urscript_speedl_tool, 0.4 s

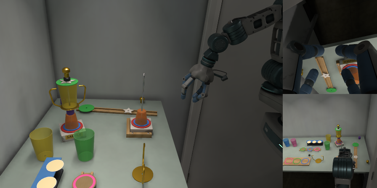R 254 394 873, -26 96 6, -81 -19 -55, 58, tips 0 -28 158, 28 0 158, 0 49 158, -49 0 157. Base. Camera 553, 2 41 91, 100 -5 0

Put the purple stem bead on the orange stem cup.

speedl(in_tool([0.003, 0.002, 0.000, 0.00, 0.00, 0.00]), a=5)
rq_move(162)
set_thumb([0.000, 0.000, 0.000])
set_index([0.000, 0.000, 0.000])
set_middle([0.000, 0.000, 0.000])
set_ring([0.000, 0.000, 0.000])
set_base([0.028, 0.000, -0.024])
